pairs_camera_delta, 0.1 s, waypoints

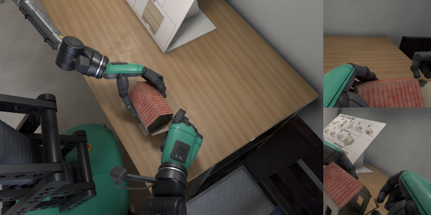R 26 46 645, -5 -22 97, 43 -89 -18, 5, tips 18 33 107, 18 62 108, 7 44 74, -10 40 66, -22 39 60. L -37 -16 686, 44 82 36, -86 51 -11, 71, tips 15 -4 125, 21 -91 125, 4 -90 125, -12 -86 122, -28 -89 109. Base. Camera 659, -3 -42 -91

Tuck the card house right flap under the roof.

R: position x=-5 y=-6 z=-1 rotation rx=+0.3 ry=-0.3 rz=-0.7 grip=+1 thumb thumb_x=+0 thumb_y=-1 thumb_z=+0 index index_x=+0 index_y=+0 index_z=+1 middle middle_x=+0 middle_y=-1 middle_z=-1 little little_x=+0 little_y=+0 little_z=+0 | L: position x=+1 y=+2 z=+4 rotation rx=+0.3 ry=-0.2 rz=-0.2 grip=-14 thumb thumb_x=-2 thumb_y=-13 thumb_z=+0 index index_x=-1 index_y=+9 index_z=+0 middle middle_x=+0 middle_y=+3 middle_z=+0 ring ring_x=+0 ring_y=+2 ring_z=+0 little little_x=+0 little_y=+2 little_z=+1 | base forward=+0 left=+0 turn_left=+0.0
